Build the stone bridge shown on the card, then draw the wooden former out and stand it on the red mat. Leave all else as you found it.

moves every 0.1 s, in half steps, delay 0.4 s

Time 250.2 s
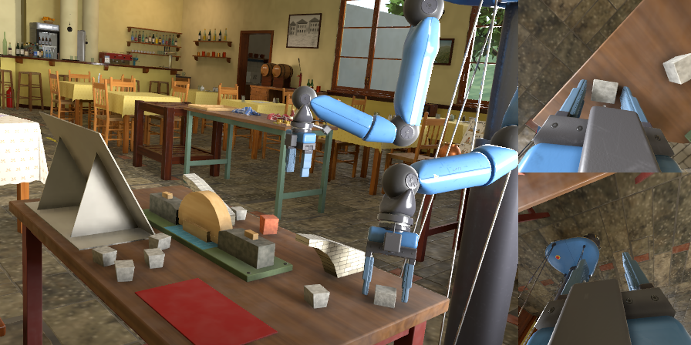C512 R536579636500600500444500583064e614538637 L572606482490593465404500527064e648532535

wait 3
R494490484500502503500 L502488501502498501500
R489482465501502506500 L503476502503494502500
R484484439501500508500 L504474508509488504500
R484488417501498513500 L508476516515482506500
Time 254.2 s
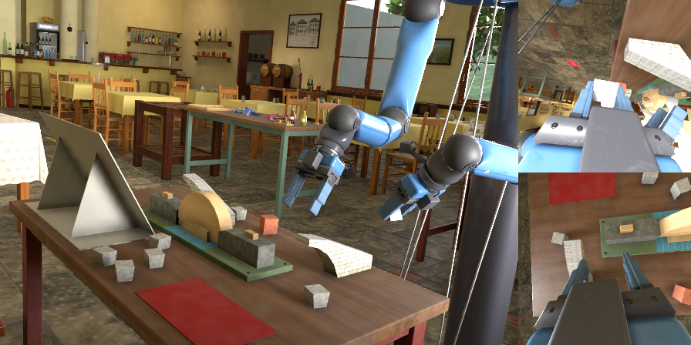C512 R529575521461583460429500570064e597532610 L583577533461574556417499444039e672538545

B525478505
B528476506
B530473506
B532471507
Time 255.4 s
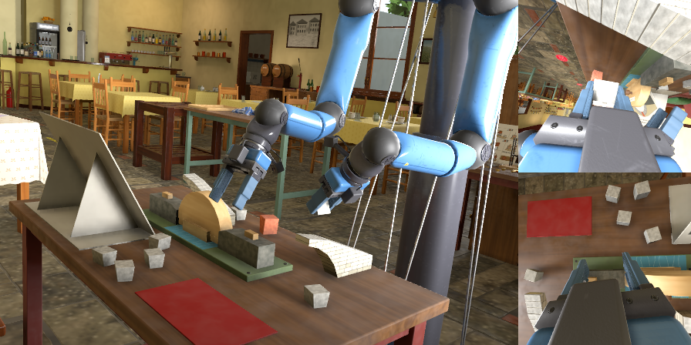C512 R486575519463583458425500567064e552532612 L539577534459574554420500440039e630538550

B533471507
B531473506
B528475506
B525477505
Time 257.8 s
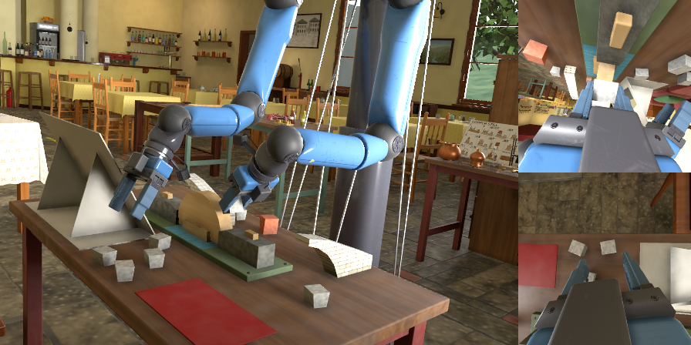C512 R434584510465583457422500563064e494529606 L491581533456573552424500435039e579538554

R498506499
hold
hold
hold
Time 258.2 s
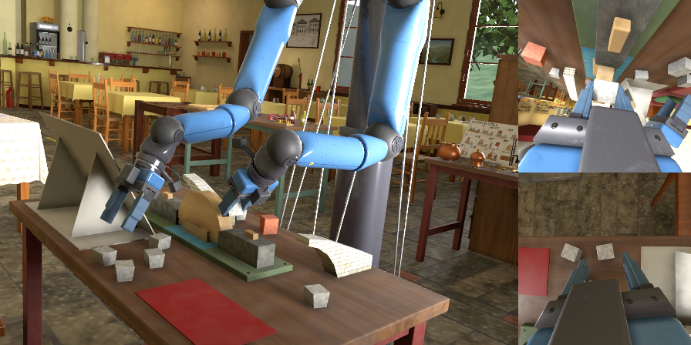C512 R431590509465583456422500563064e492527603 L491582533456574552424500435039e579538554

hold
R500504500 L500504500
R500516500e500516500 L500516500e498516499
R500526500e502532501 L500526500e500530500
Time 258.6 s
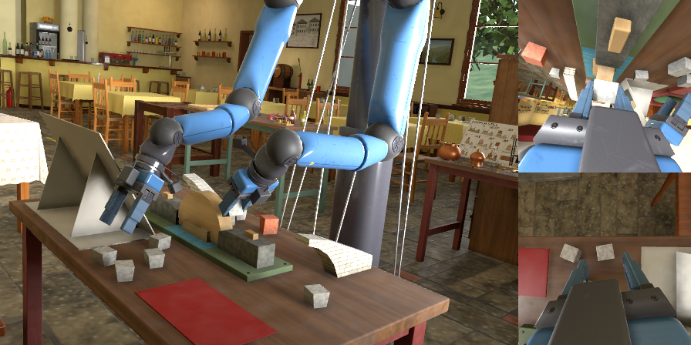C512 R431590509465583456422500563064e491527602 L491582533456574552424500435039e579538554

R500528503e502532501 L500526500e500532500
R500514500e502518501 L500514500e500518500
hold
hold
hold
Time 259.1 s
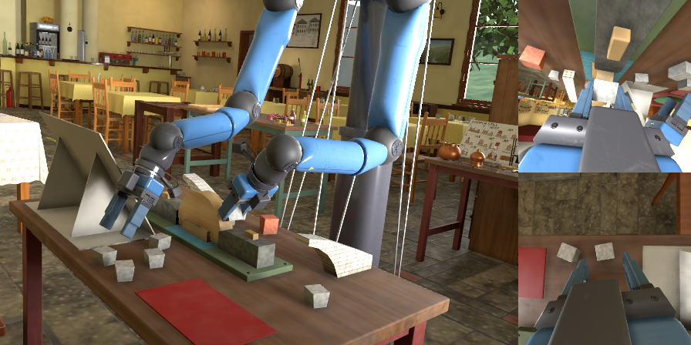C512 R431594509465583457422500563064e491530602 L491586533456574552424500435039e578541554

hold
R495514494 L500504503
R488530486 L500508503
R484536484 L499510504
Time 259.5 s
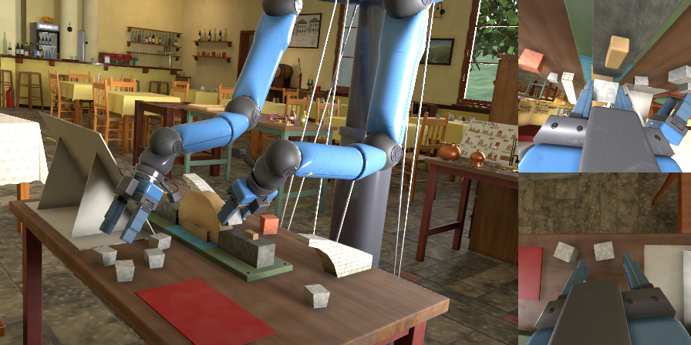C512 R431596509465583456422500563064e491532602 L491588533456574552424500435039e578543554

R486532482 L498508503
R489524487 L499506502
R493516493 L499504502
R496510495
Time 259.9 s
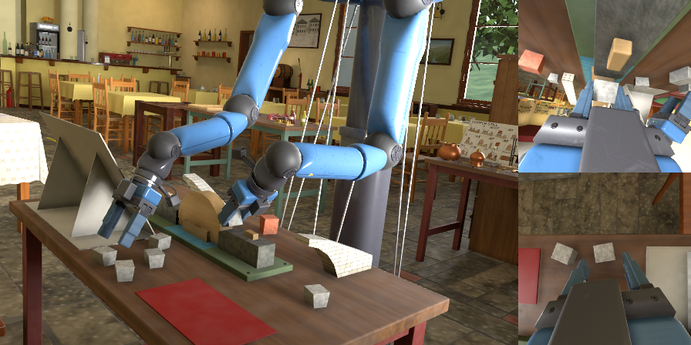C512 R430599507465583456422500563064e490530599 L491589534456574552424500435039e579543554

R500506497 L500502503
hold
R500500500 L499500502
R500500500502500501464 L500498500500500500525
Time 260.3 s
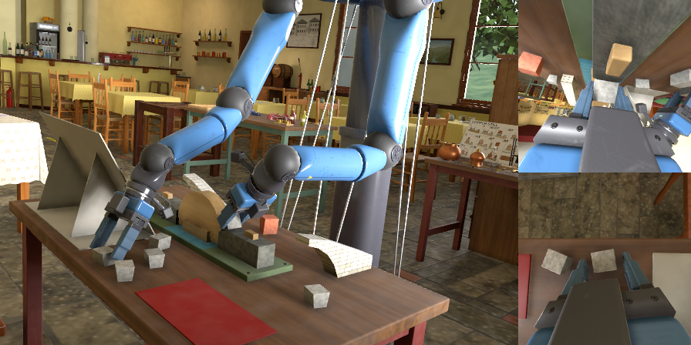C512 R427605504465583456422500563064e486525593 L491590534456574552424500435039e579543554

L500498500
hold
hold
L500500500
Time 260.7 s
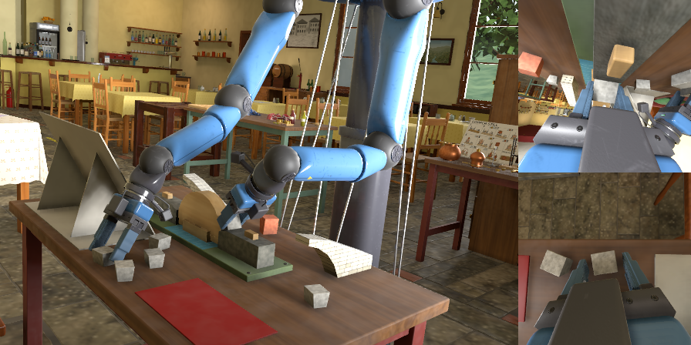C512 R427606504465583456422500563064e485524592 L491591535456574552424500435039e579543554

hold
hold
hold
hold
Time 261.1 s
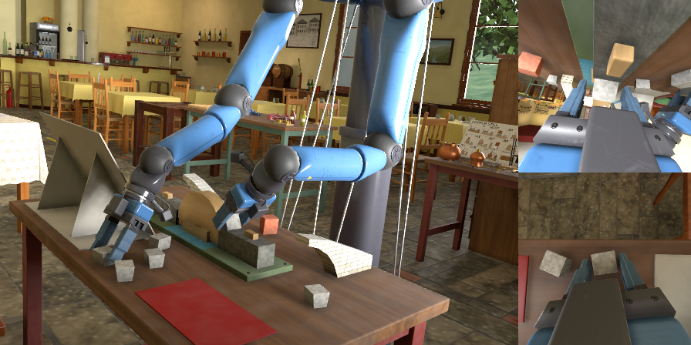C512 R427606504465583457422500563046e485524592 L491591535456574552424500435064e579543554

hold
R498478499498504499500 L511482488
R498452499498508496500 L520466475499502502500
R502430501494516491500 L526458464493512507500
R508422506492522484500 L528458458487522511500
R513428512492526480500 L526470454481526509500
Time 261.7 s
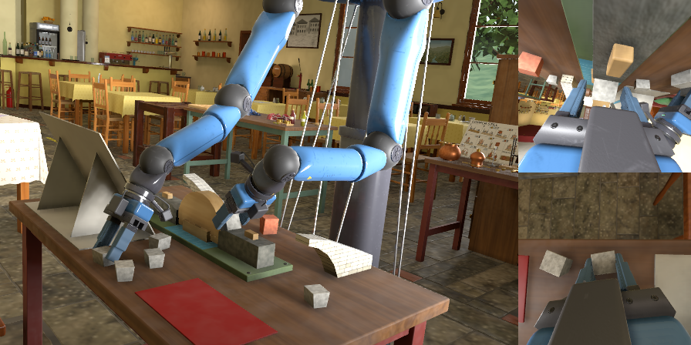C512 R427606504465583457423500563039e485524592 L491590534456574552424500435064e579543554

R517440517493528475500 L522484452477528508500
R520452520494528474500 L518496451476530505500
R525458520494528474500 L515504452477530501500
R527464524496526475500 L513510451477528498500
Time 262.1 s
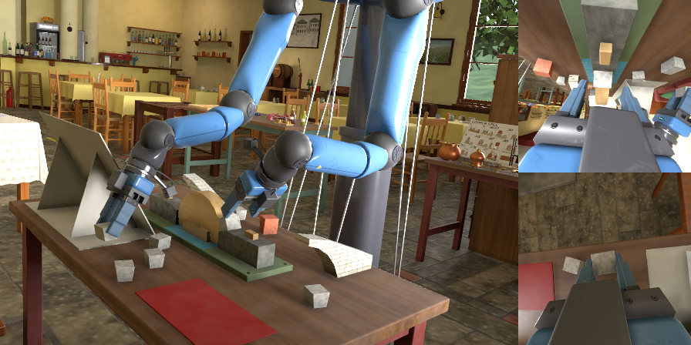C512 R428590504467584458432510573039e488528597 L496581526458575551417491444064e578543553

R528470525496526475500 L512514452475530497500
R529472528497528473500 L511516454476530495500
R527476532500526473500 L511516454479530495500
R524482535500526473500 L514516453480532493500
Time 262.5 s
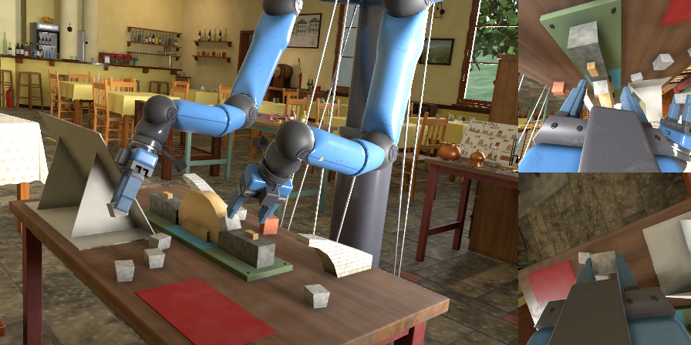C512 R433580509475588460452525584039e490531600 L500581515466582546408480467064e574543548

R521486542500526473500 L516516454480532493500
R517490552502528474500 L519514457483534493500
R513492557504528474500 L525514459483534493500
R513496561503526472500 L526512460486534492500
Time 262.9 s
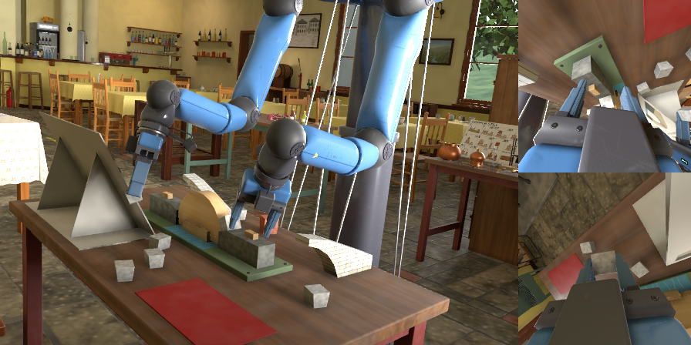C512 R439574516485592463476533591039e491533604 L503585504479590538402480493064e569541542

R509500566503526472500 L530512462489534492500
R506504573504526474500 L531510463489534492500
R505506575503526475500 L533510465491536491500
R504508580503526475500 L535510466493536490500
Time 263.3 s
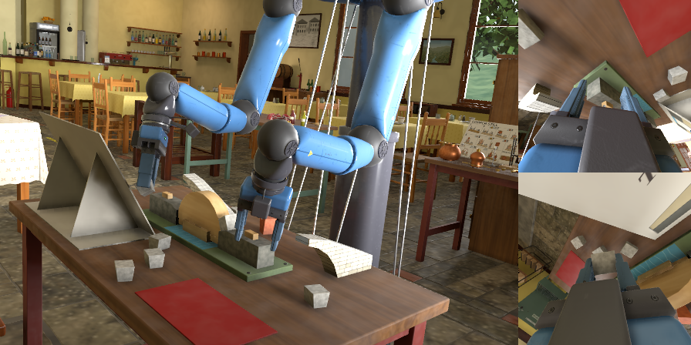C512 R443572527496594466502534594039e491535609 L508588494492595530403486521064e565539537

R505510582504526474500 L538510468495536489500
R509512583503528472500 L540508472497536490500
R512514580502528474500 L540508472497536490500
R517516576502526474500 L539508474500536490500
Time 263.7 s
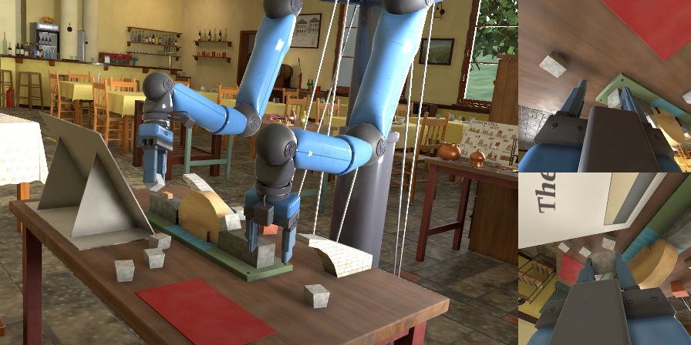C512 R445573543508594467527530592039e493538617 L515591486506597523412494547064e563538534

R522518568502526474500 L538506475503536490500
R528522557503526475500 L536506477504536491500
R529528545504526478500 L533508482504534491500
R528532530504522481500 L528510485506530492500
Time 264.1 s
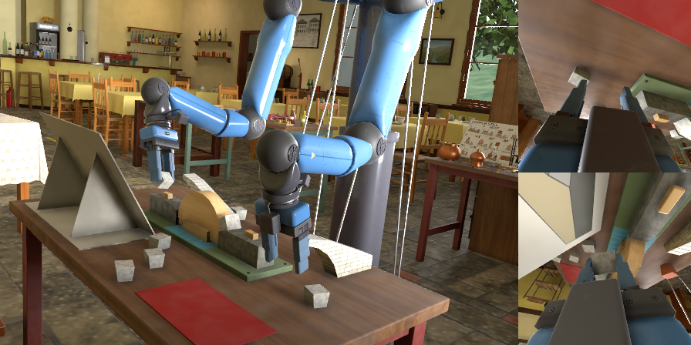C512 R447576561520592465551520584039e497541627 L523593480519597518428501569064e562537532

R526532516503518485500 L521510491506524495500
R518528506504514491500 L512506497504518498500
R514522501505508494500 L507504500503512500500
R510514497502504497500 L504504501502506501500
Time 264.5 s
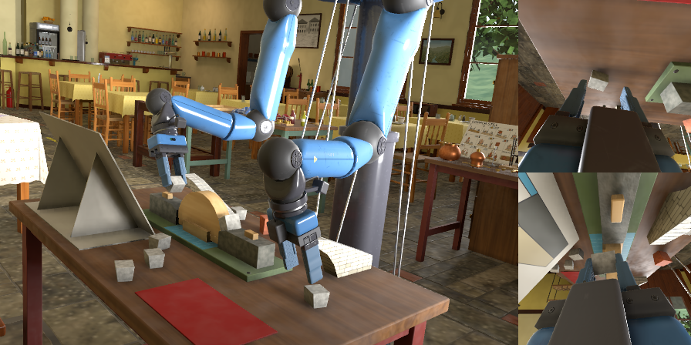C512 R453581573529588462569508572039e503543634 L531595475530594515449503586064e562537530

R506510499501504498500 L502504501500504500500
L502502501500502500500
R500500500
hold
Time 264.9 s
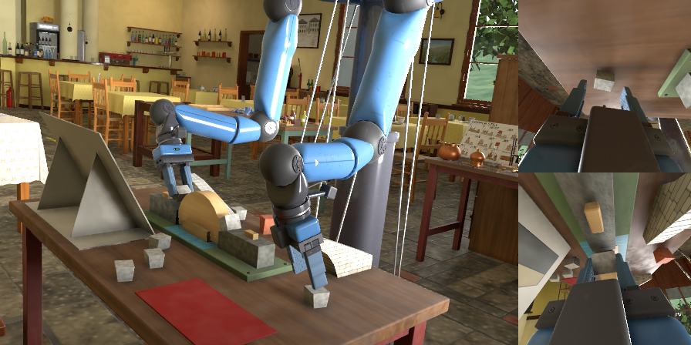C512 R457587574532587462576500565039e507543636 L534596474533593514460500592064e562537530

hold
R501504498498498499500 L505514504
R501508496 L511528505
R501508496498500499500 L513534507
R502506497 L511532505
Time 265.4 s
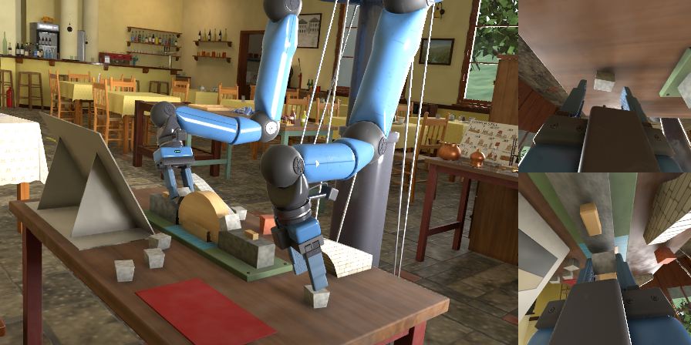C512 R457588574532587462577500564039e507543636 L534597474533593514461500592064e562537530

R504506498 L509524504
R504504498 L506516502
R501504498 L504510501
L504506501
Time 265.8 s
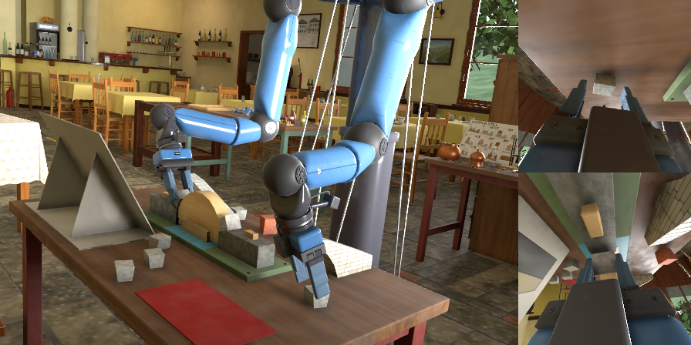C512 R457590573533586461576500565039e507543636 L536602475533593514461500592064e563537531

R500500500 L502504501
hold
hold
R502500501500500500525 L500498500500500500464
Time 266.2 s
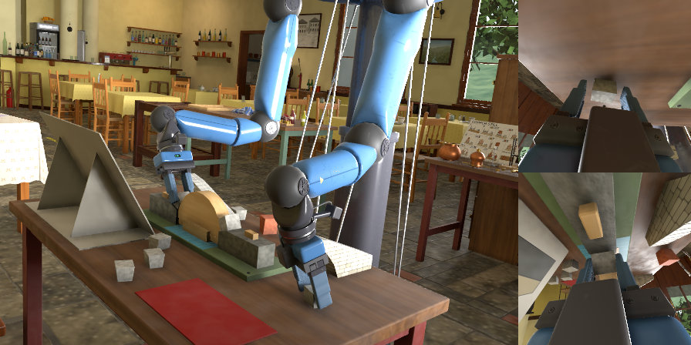C512 R458591573533586461576500565039e507543636 L537606476533593514461500592064e564538531

hold
hold
hold
hold
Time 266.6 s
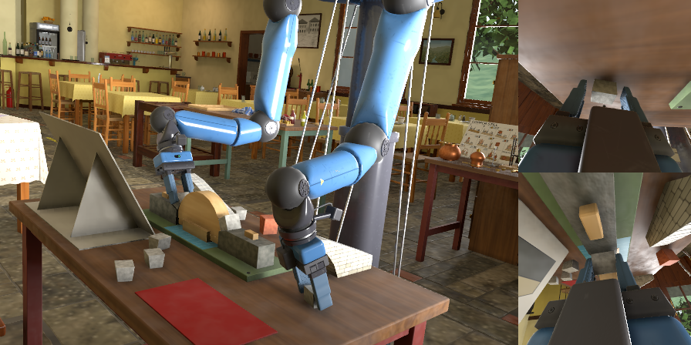C512 R458591573533586461576500565039e507543636 L537607476533593514461500592064e564538531

hold
hold
hold
R494486505 L500488500502502501500
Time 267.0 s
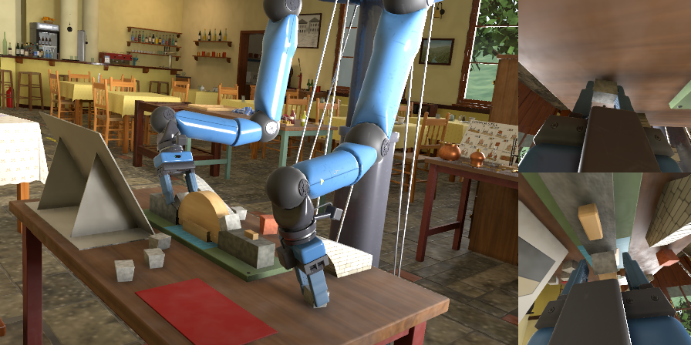C512 R458591573533586461576500565064e507543636 L537606476533593514461500592039e564538531

R489470512 L494474501502506501500
R481452516500500503500 L481468506503514507500
R473442513504500505500 L466466513505520514500
R471442499507498510500 L453466520507524517500
R471446482511498515500 L445466522505528521500
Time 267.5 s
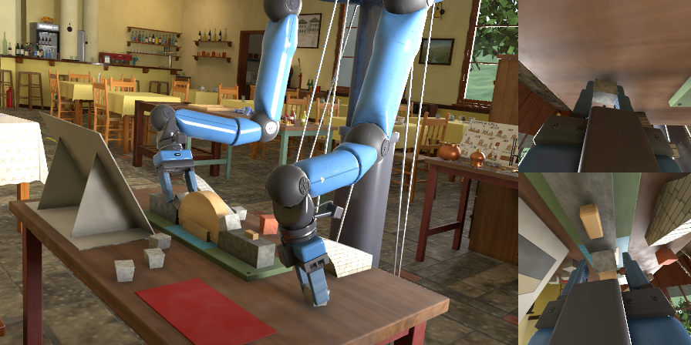C512 R457589573533586461576500565064e507543636 L537605476533593514462499593039e564538531

R474452464514498522500 L442466525505528521500
R479460448514498525500 L443466528505528521500
R485478435515496523500 L446466530505528521500
R487494429516494522500 L447466536506528522500
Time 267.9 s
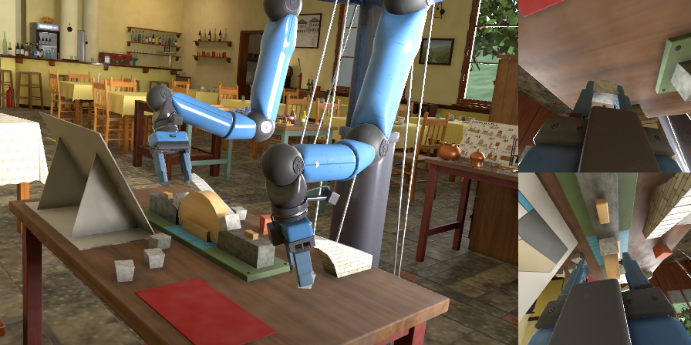C512 R451577575528589465576502565064e504543634 L529597479525596513478493597039e564538534

R492514425516494519500 L448468541505528524500
R497530426516492516500 L450468543504528522500
R504540429518490513500 L451468548504528522500
R511548434519488511500 L453468555505528521500
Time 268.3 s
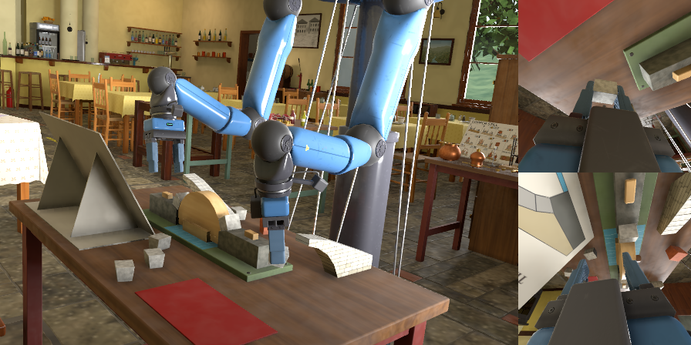C512 R447570562512596476573508568064e498541627 L516590486512599512502488599039e564539536

R514554439518486513500 L457470560506528522500
R518554444518486513500 L457470563506528522500
R521552454516488512500 L460470572508526523500
R521548464513490512500 L464472580508526523500
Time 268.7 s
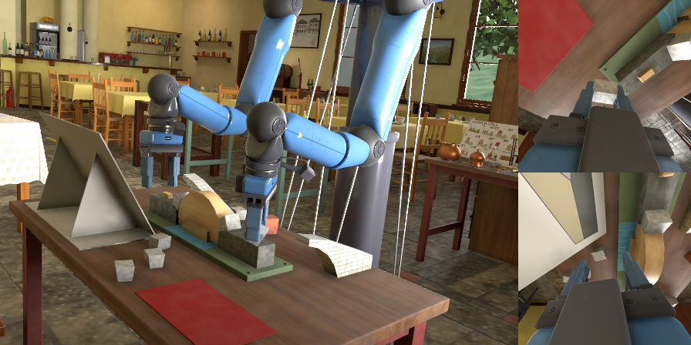C512 R447577546502600490567506574064e493538615 L505583496498599513525488596039e564540540

R515540476509492509500 L468476585508526523500
R509530487505496506500 L472482586510526524500
R505524494 L478492582509526521500
R502516497 L481504575508526520500
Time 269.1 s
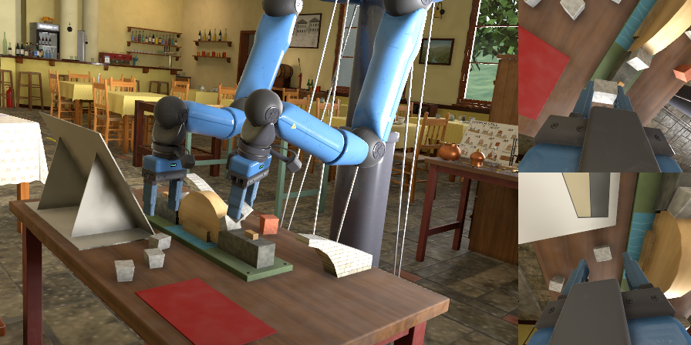C512 R451589534493600504560501580064e493533603 L496576511485597520547489588039e566541544

R501510498500500500500 L486516557506524516500
R500508500 L490524537502518511500
L495526521500512507500
L497524510499508504500
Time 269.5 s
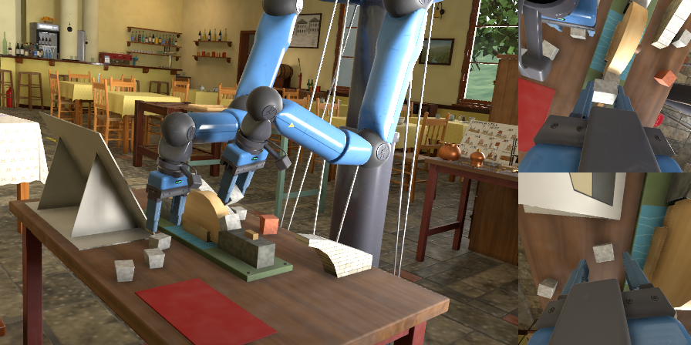C512 R453596531489599508557500582064e494531599 L490573529474592530565494576039e571542550

L498516506498506503500
L500510503499504502500
L502506501
hold
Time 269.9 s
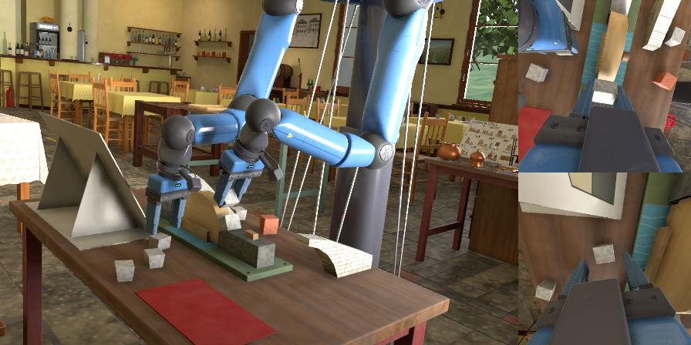C512 R453597531489599508557500582064e494531598 L488579537471589535575499567039e574543553

hold
L500498500
hold
hold
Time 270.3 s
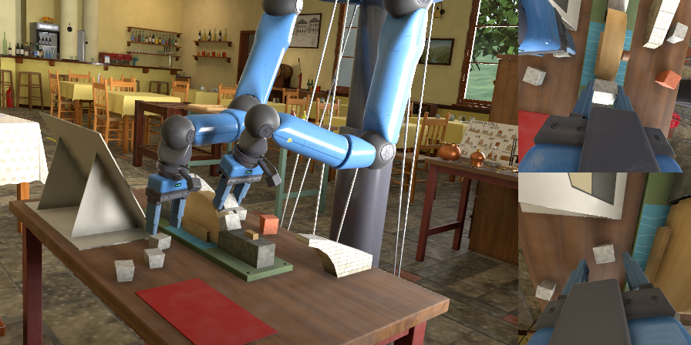C512 R453597531489599508557500582064e494531598 L488581537471589535576500565039e575543553

R499514502 L500504500
R498528503499502502500 L500510500500500503500
R496532505 L500512500
R495530504 L502510501
R496524502500500500500 L500506503
R499516502 L499506502
R500510500
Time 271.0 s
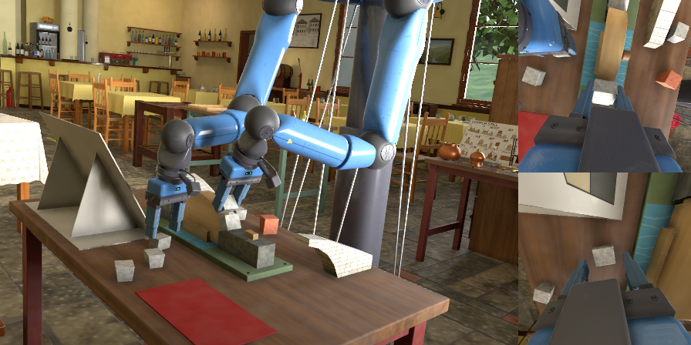C512 R452600532489599508558500582064e494531598 L488582537470589535576500565039e575543553

R500508500 L500502500
hold
hold
R500498500500500500464 L500500500500500500525
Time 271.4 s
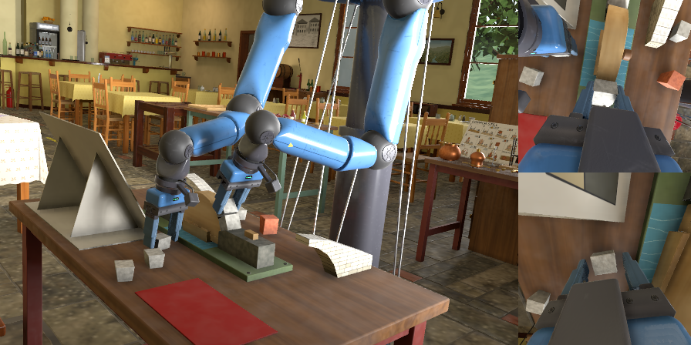C512 R452606532488599508558500581064e493530598 L488584538470589535576500565039e576543554

hold
hold
hold
hold
hold
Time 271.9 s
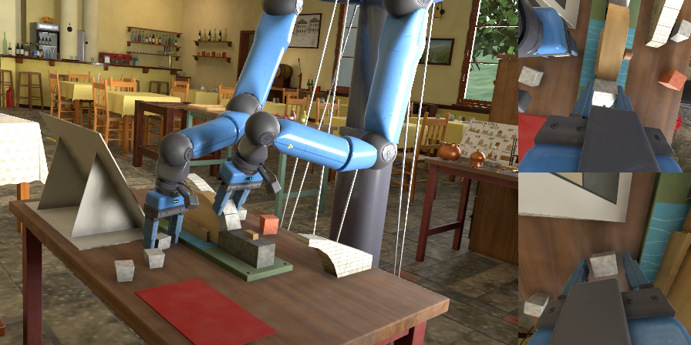C512 R452607532488599508558500581064e493530597 L488585538470589535576500565039e576543554

hold
hold
R500484503 L507478493
R499466504498502496500 L514458483501498498500
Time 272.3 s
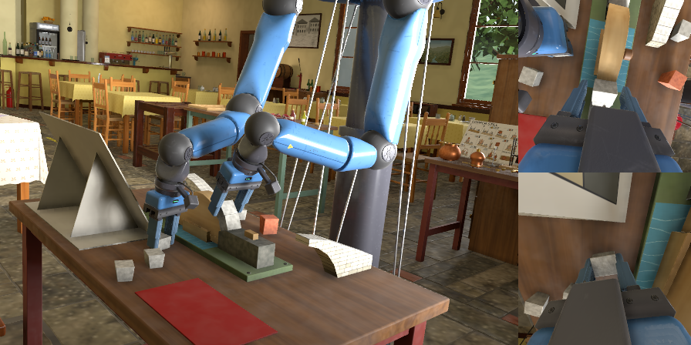C512 R452607532488599508558500581039e493530597 L488585538470589535576500565064e576543554

R495452511493508490500 L523446475501490496500
R492444519489512485500 L529444467499482492500
R492438524486516482500 L531454463495474489500
R493436530485516479500 L530466465494468488500
R496432536484514478500 L527478465495464486500
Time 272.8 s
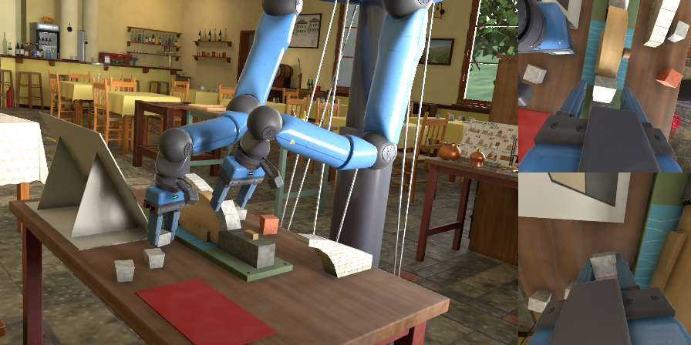C512 R451603532490599507559500581039e493531599 L489580536470589535576500565064e575543553

R501430540481512479500 L520486465497464488500
R507438549481510479500 L506498467497466488500
R511450557480508476500 L489508467497464488500
R514466562480504476500 L473516466498464489500
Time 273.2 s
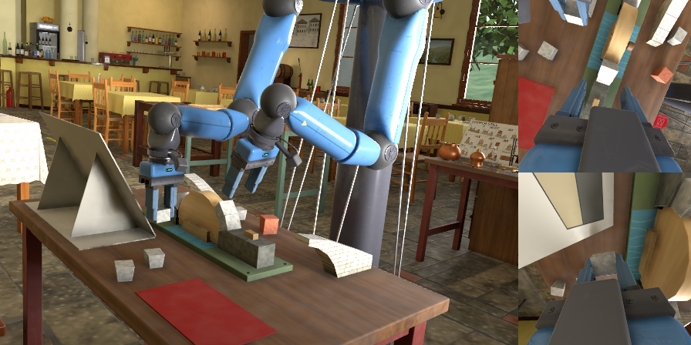C512 R450590538503600497567500574039e492534606 L496570528470592527562497578064e576543553

R519482563479504478500 L461524465498464489500
R523502561478504476500 L449530465498464489500
R526514556479504478500 L437536467497464490500
R526518546480504480500 L425542471497464490500
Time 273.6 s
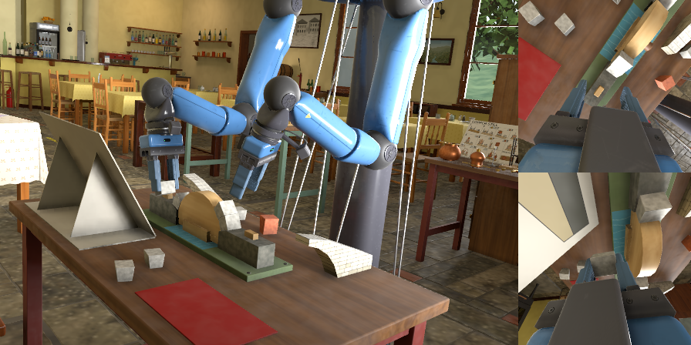C512 R451576548518596481573500568039e493538617 L497569520473595517537494593064e574543552

R525518538482504484500 L417544475497464490500
R520516527485504487500 L412546478494464491500
R514512518489504492500 L414546482493464493500
R511510513492502494500 L421544490495464494500
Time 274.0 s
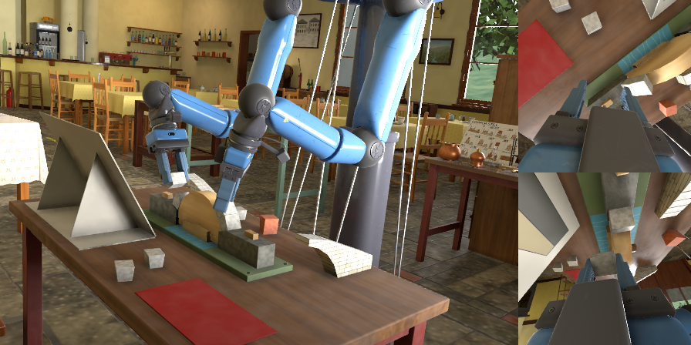C512 R456576562533587465575498566039e499542629 L486576513478597509510493599064e565541547

R509508509495500496500 L429542496495464496500
R505508504 L448536500494470498500
R504506501497498500500 L467530501497476500500
L483522500500482500500
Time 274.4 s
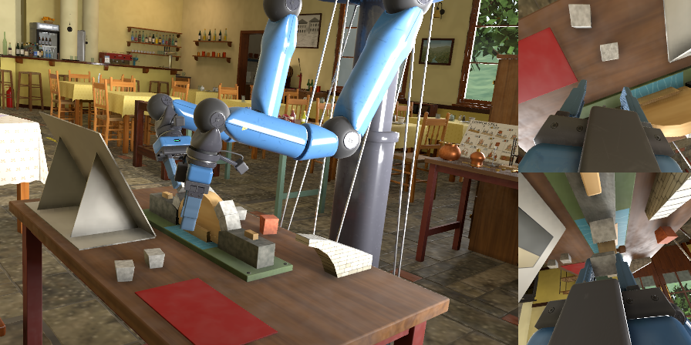C512 R460579568540579453577499564039e505543635 L467586508484599500482497598064e549535541

L493514500500488500500
L497508500
L499504502499496502500
hold
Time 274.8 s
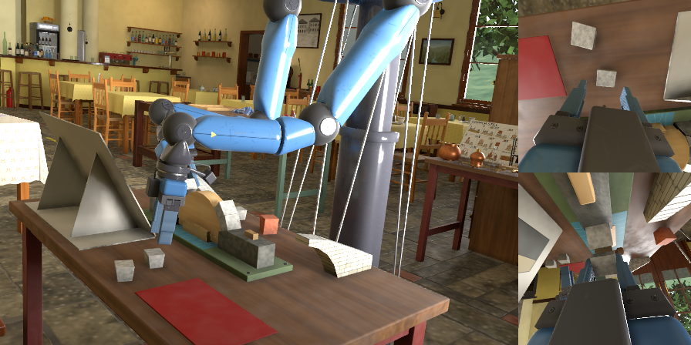C512 R461581569542577451576500565039e507543636 L455595507487599494459500591064e537529540

L500500500
hold
hold
R498506499 L498514499503502500500
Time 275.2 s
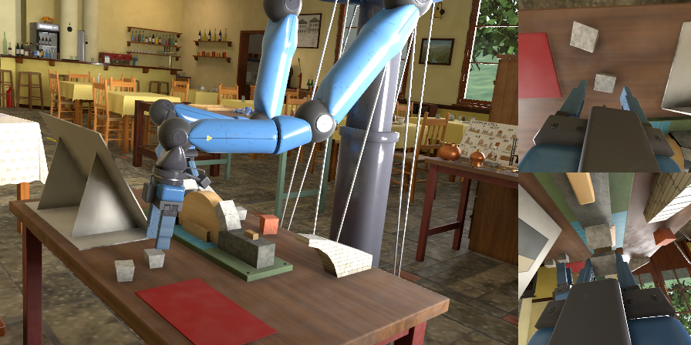C512 R462581569541577451576500565039e507543636 L454597507488599493453501588064e535528539

R498510499 L497530498
R501510498 L497534498500502500500
R501510498 L496530499
R500508500 L497522500
R500504500 L500516500
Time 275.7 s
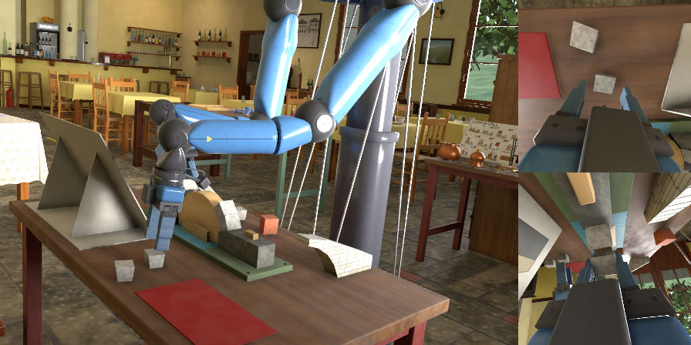C512 R461581569541577451576500565039e507543636 L454598507488599494453500588064e535527539

R502502501 L500510500
R503502500 L498506499
hold
R500500500
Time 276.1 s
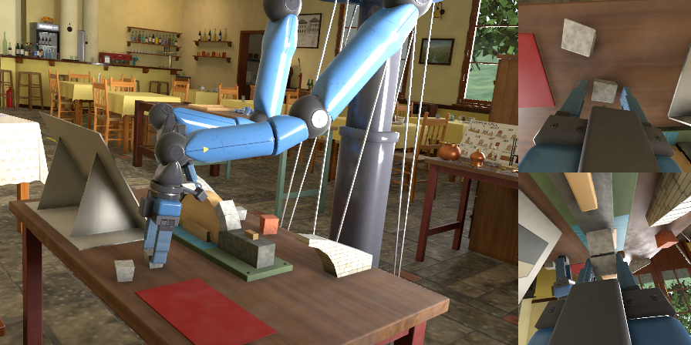C512 R461584568542577451576500565039e507543636 L453605507488599494454500589064e532525538

R500500500500500500525 L500498500500500500464
hold
hold
hold
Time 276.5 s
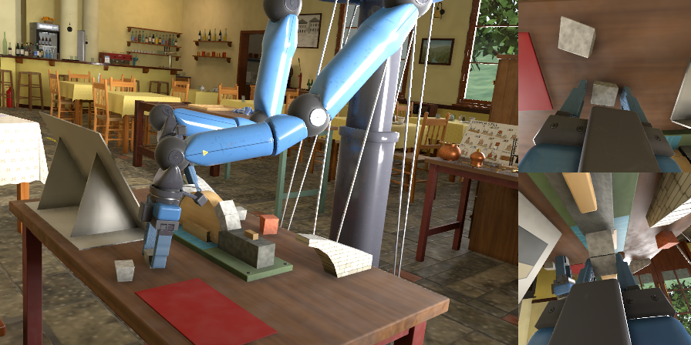C512 R462584568541577451576500565039e507543636 L453607507488599494454500589064e531524538

hold
hold
hold
hold
